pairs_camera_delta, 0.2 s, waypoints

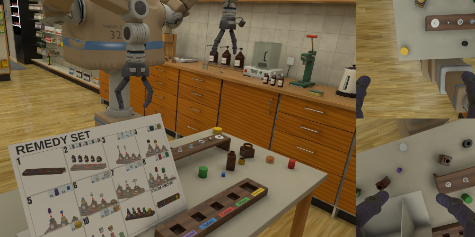R -149 -49 1000, -7 94 33, 91 -8 40, 67, tips 0 -47 146, 0 37 147. L 205 -295 1282, -7 94 33, -73 18 -66, 126, tips 0 75 146, 0 -74 147. Base. Camera 547, 6 -94 -33

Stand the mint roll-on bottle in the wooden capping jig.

R: position x=-32 y=+50 z=-18 rotation rx=-0.3 ry=+4.7 rz=+1.7 grip=-11 thumb thumb_x=+0 thumb_y=+8 thumb_z=+0 index index_x=+0 index_y=-5 index_z=+0 | L: position x=+0 y=+0 z=+0 | base forward=+0 left=+0 turn_left=+0.0
